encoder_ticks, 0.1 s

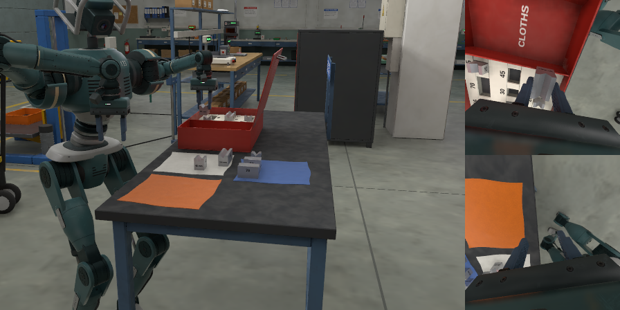R joints 122 47 -113 127 -72 79 -56, 344 -162 162, 0 0 -100, -76 -65 0, 59. L joints 99 133 -82 138 97 -104 -54, 149 460 151, 1 0 -100, -87 -49 -1, 36. Torso joints 385. Base. Camera 1499 -964 503, -62 74 -28, 77 64 1
3432,2578,767,3492,1232,2943,1411,59,3171,3557,1118,3621,3153,869,1429,36,385,0,0,2048

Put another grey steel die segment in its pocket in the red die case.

3423,2577,760,3496,1218,2934,1415,59,3117,3646,1097,3582,3117,931,1298,0,392,0,0,2048
